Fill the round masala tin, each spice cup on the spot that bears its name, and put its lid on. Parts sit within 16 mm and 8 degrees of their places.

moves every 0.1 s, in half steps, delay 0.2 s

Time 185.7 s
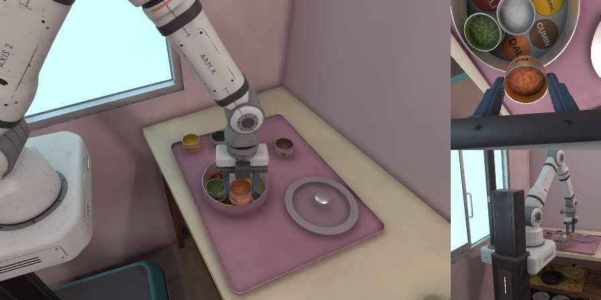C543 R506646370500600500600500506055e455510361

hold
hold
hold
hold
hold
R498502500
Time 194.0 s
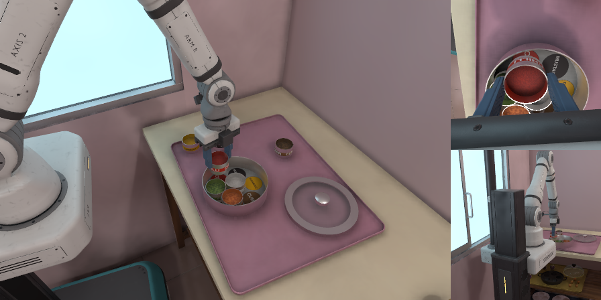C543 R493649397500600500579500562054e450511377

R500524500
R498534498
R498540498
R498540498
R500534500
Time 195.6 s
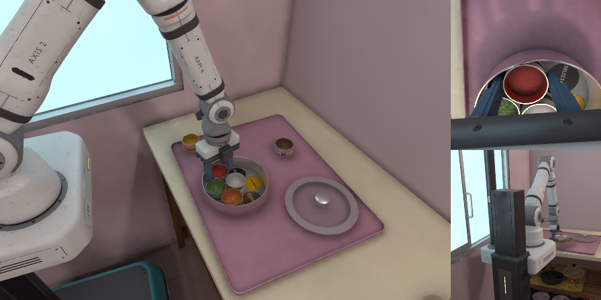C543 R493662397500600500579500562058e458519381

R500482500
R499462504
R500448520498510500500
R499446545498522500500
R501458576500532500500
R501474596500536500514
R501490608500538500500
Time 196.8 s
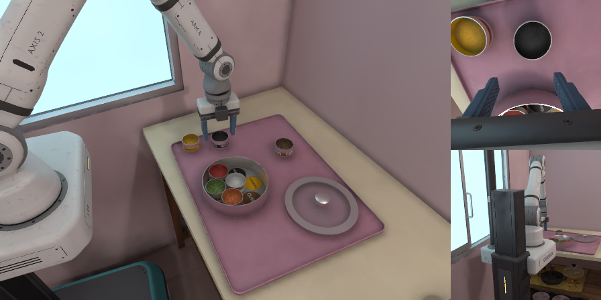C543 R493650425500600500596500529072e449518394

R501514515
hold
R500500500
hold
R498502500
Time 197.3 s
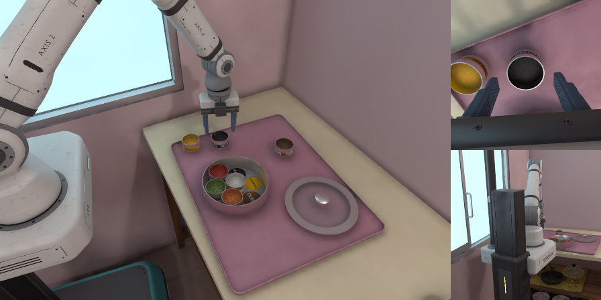C543 R494654436500600500599500514072e450523399

R498514500
R498526500
R500534500
R500532500
R500524500
R500514500
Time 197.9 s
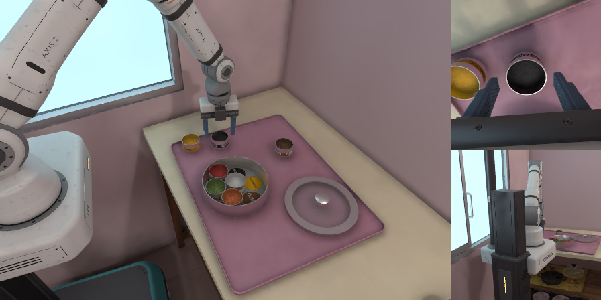C543 R493659437500600500599500514072e452525401

R500506500
hold
hold
R500500500500500500479
hold
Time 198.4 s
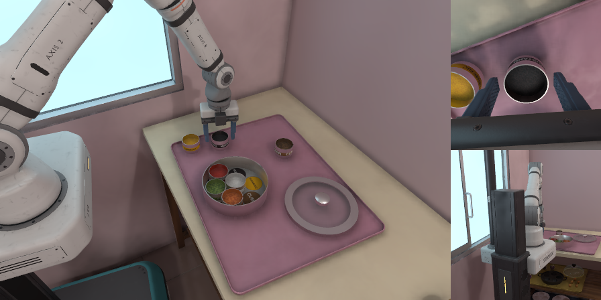C543 R493662436500600500599500514072e453528402

R500502500
hold
hold
hold
R500500500500500500496
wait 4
R500484500
R500466500
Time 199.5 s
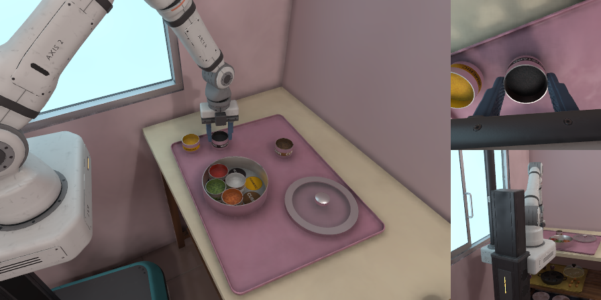C543 R493662437500600500599500514054e453528402

R500446498500504500500
R502434492500508500500
R509434473500516500500
R518444451498526500500
R529460428498532500500
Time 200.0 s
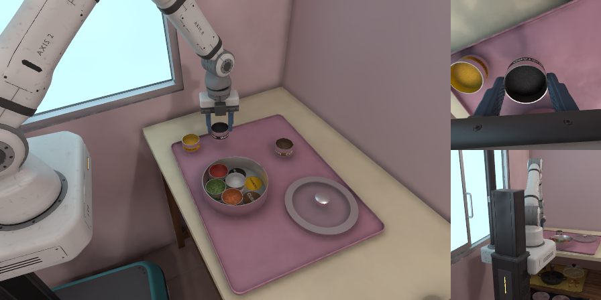C543 R494651436500600500599500511054e450522399

R535474415500534500500
R537488408500536500500
R537498409500536500500
R533510419498532500500
R528518432498528500500
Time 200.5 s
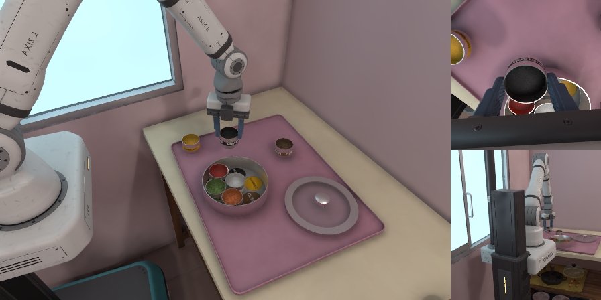C543 R502644416500600500598500481054e450514386

R518522453498520500500
R509522473500514500500
R502514490
R500506498
hold
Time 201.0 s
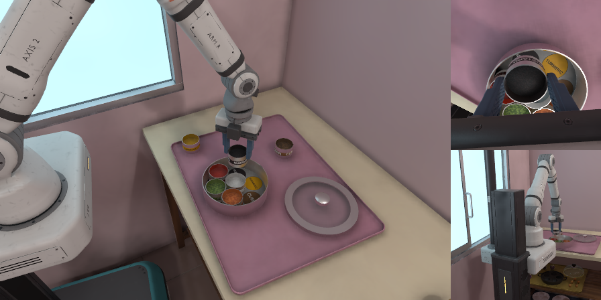C543 R507648403500600500593500463054e456516379

hold
R500502500
R500508500
R500516500
R498524502
R498534502
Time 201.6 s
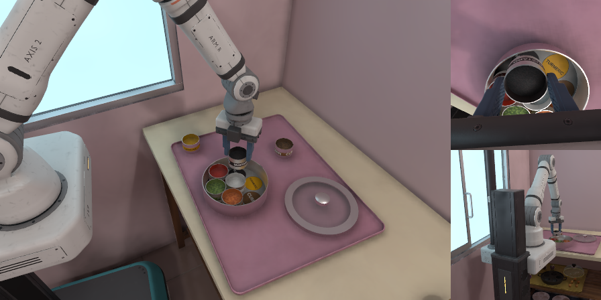C543 R507650403500600500593500463054e457517380

R496540499
R498540500500498498500
R498534500
R500524500
R500514500
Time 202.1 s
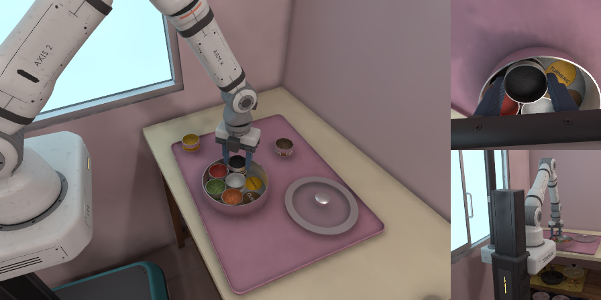C543 R507659403500600500593500463054e461522382

hold
hold
R500502500500500500510
R500502500500500500504
hold
hold
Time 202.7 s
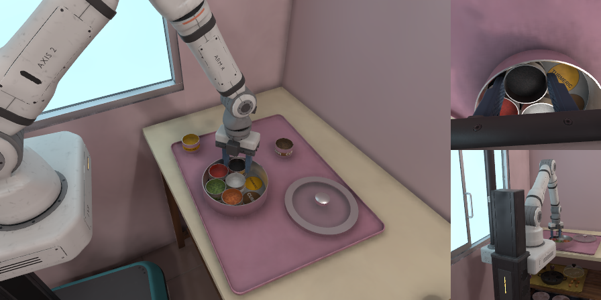C543 R507662403500600500593500464054e462524383

hold
hold
hold
hold
R500482500
R498464502500502500500
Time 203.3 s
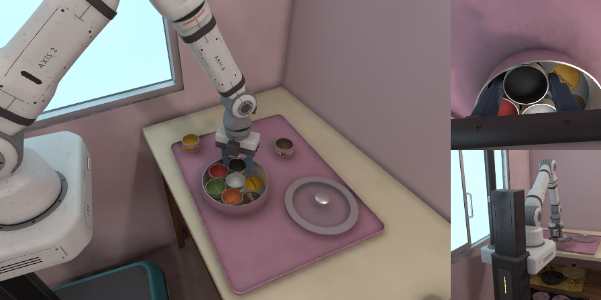C543 R507662403500600500593500464058e462524383

R485450511500506500500
R467450524500510502500
R446458544500516500500
R429472559500520500514
R419484565500520500500
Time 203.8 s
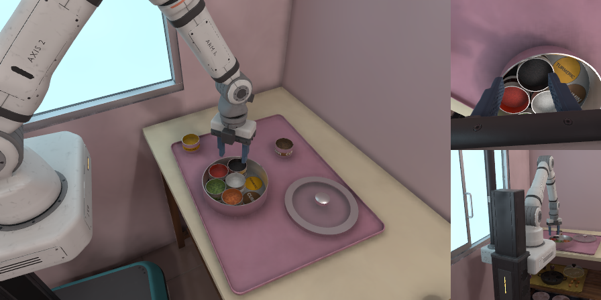C543 R502652406500600500591500459058e457518382

R419494567500520500500
R419500567500522500500
R419506565500520500500
R427512559500518502500
R439516551500516502500
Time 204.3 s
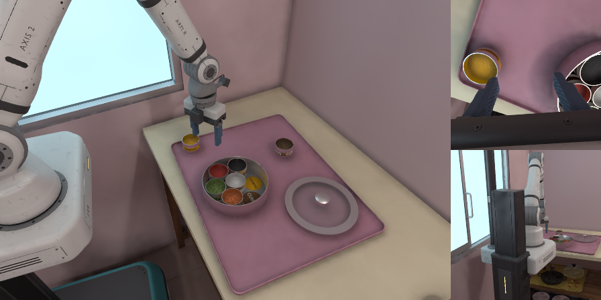C543 R482650423501600500582499443072e445513391

R458520536500512500500
R473520521502508500500
hold
R498504502
R500500500500500500500
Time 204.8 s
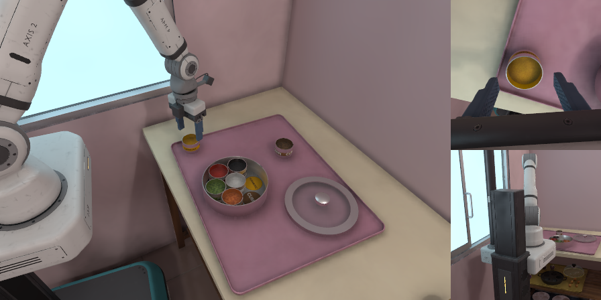C543 R470654433500600500575500434072e439514400

hold
hold
R500512500
R498526500
R498534500
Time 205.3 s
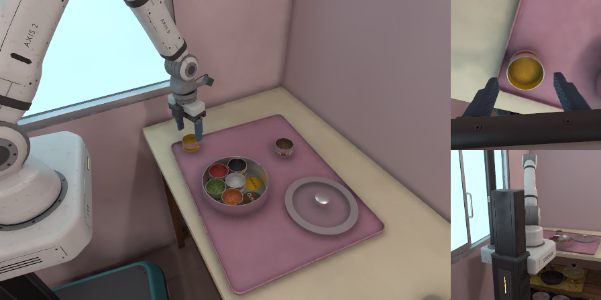C543 R470654433500600500575500434072e439515400

R500532500
R500524500
R500516500500500500479
R500508500
R500504500
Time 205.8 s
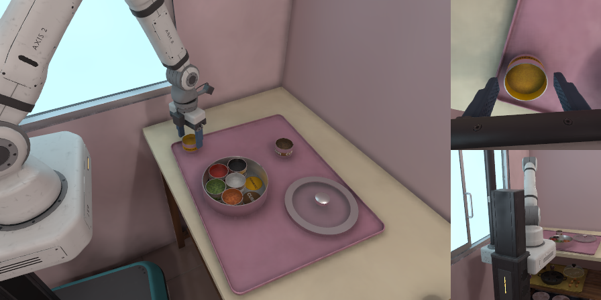C543 R470662433500600500575500434072e442519404

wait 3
R500500500500500500495
hold
hold
R500480500
R500458498500502500500
R505436495500506500500
